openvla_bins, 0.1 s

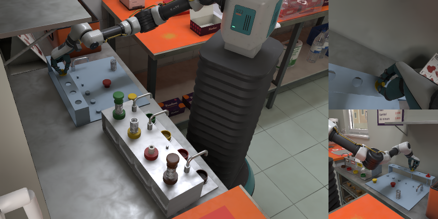R -465 -178 1516, -7 74 67, -98 8 -19, 5, tips 16 36 124, 24 54 125, 6 57 125, -10 40 60, -21 39 55. Base. Camera 1834, 7 -74 -67

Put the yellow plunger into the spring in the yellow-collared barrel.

129 124 124 128 128 128 0 128 128 128 128 128 128 128 128 128 128 128 128 128 128 127 128 128 128
